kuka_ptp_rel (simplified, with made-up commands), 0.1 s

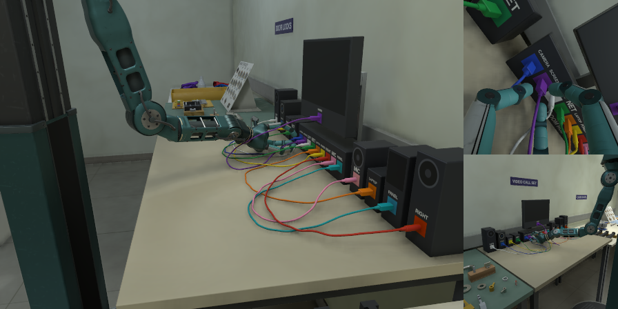R joints -31 8 75 36 -24 32, 578 264 896, 98 14 -17, 21 -85 49, 27, tips 0 -22 152, 19 11 153, -19 11 152. Torso joints 735. Base. Camera 373 -850 1210, 0 95 -30, 100 -1 -3

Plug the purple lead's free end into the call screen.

PTP_REL {A1 0.07, A2 0.08, A3 -0.22, A4 0.32, A5 0.07, A6 -0.35}
GRIP(17.5)
SET_thumb({thumb_x 0.0, thumb_y 1.5, thumb_z 0.0})
SET_index({index_x -1.2, index_y -1.1, index_z 0.0})
SET_middle({middle_x 1.3, middle_y -0.7, middle_z 0.0})
